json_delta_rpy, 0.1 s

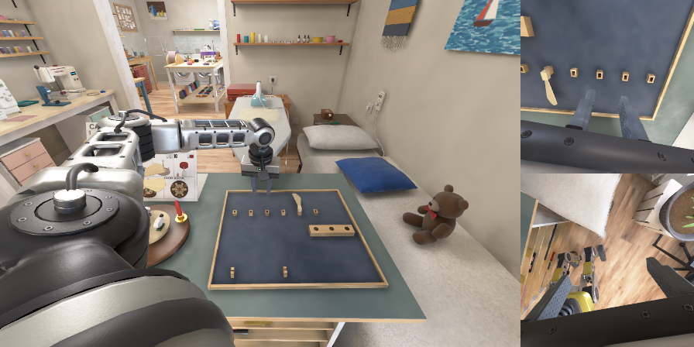R 300 -320 454, 0 0 -100, 0 -100 0, 110. L 435 463 125, 10 8 -99, -66 75 -1, 35. Base. Head 50 34. Camera 97 68 538, 53 63 -56, 77 -64 0

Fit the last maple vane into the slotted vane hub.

{"left": {"position": {"x": 17.9, "y": -10.2, "z": -9.3}, "rotation": {"roll": -0.2, "pitch": -0.1, "yaw": 1.9}}}
